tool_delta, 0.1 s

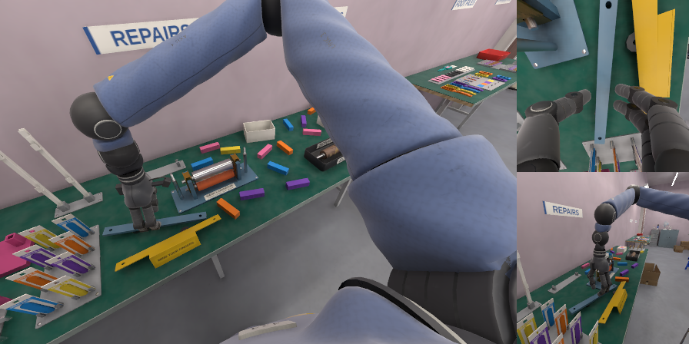R -342 545 343, -8 100 -2, 24 0 -97, 39, tips 0 -32 176, 15 30 178, -15 30 178. Base. Camera 1370, 0 71 71, 100 0 0

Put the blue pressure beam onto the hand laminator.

R501500507500499500499t500500500i500500500m500500500 B500500500
